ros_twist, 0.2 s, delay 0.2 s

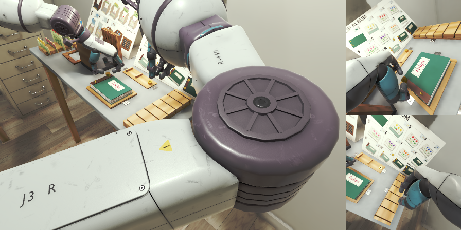R 720 43 191, -34 -4 -94, 93 13 -34, 14, tips 21 40 153, 34 75 154, 10 75 155. L 673 338 46, 0 -1 -100, -93 38 0, 17, tips 24 -31 133, 26 -83 136, 9 -54 86. Base. Camera 369 -446 578, 48 54 -69, 78 -62 6

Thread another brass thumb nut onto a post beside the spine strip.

right_twist: {linear: {x: 0.000, y: 0.000, z: 0.000}, angular: {x: 0.00, y: 0.00, z: 0.00}}
right_gripper: {position: 0.014}
right_thumb: {thumb_x: 0.000, thumb_y: 0.000, thumb_z: 0.000}
right_index: {index_x: 0.000, index_y: 0.000, index_z: 0.000}
right_middle: {middle_x: 0.000, middle_y: 0.000, middle_z: 0.000}
left_twist: {linear: {x: -0.002, y: -0.007, z: 0.035}, angular: {x: 0.00, y: 0.00, z: 0.00}}
left_gripper: {position: 0.017}
left_thumb: {thumb_x: 0.000, thumb_y: 0.000, thumb_z: 0.000}
left_index: {index_x: 0.000, index_y: 0.000, index_z: 0.000}
left_middle: {middle_x: 0.000, middle_y: -0.002, middle_z: 0.007}
cmd_vel: {linear: {x: 0.000, y: 0.000}, angular: {z: 0.00}}
